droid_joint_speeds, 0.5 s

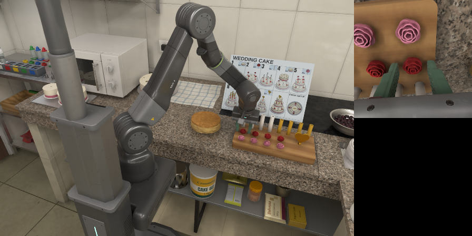R joints 40 42 89 16 38 -52, 441 -356 51, 26 1 -97, 0 100 1, 42. Torso joints 484. Base. Camera -577 -417 743, 78 30 -54, 35 -94 -1

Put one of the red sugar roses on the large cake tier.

[0.00, 0.00, 0.00, 0.00, -0.01, 0.00, 0.79, 0.000, 0.000, 0.000, 0.000]
